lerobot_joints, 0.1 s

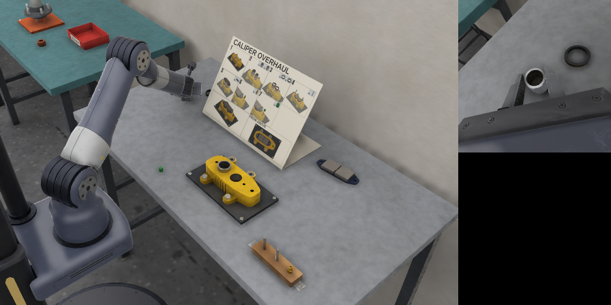R joints -23 58 70 84 22 79, 674 347 42, 51 62 -60, 77 -64 -1, 35. Torso joints 495. Base. Camera -194 -954 1043, 49 59 -64, 77 -63 0
{"j1.pos": -22.7, "j2.pos": 58.2, "j3.pos": 69.7, "j4.pos": 84.5, "j5.pos": 21.8, "j6.pos": 79.2, "grip.pos": 32, "t1.pos": 494.8, "forward.pos": 0.0, "left.pos": 0.0, "turn_left.pos": 0.0}

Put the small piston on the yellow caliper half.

{"j1.pos": -22.7, "j2.pos": 57.7, "j3.pos": 69.7, "j4.pos": 83.1, "j5.pos": 21.9, "j6.pos": 80.6, "grip.pos": 20, "t1.pos": 494.9, "forward.pos": -0.1, "left.pos": 0.0, "turn_left.pos": 0.0}
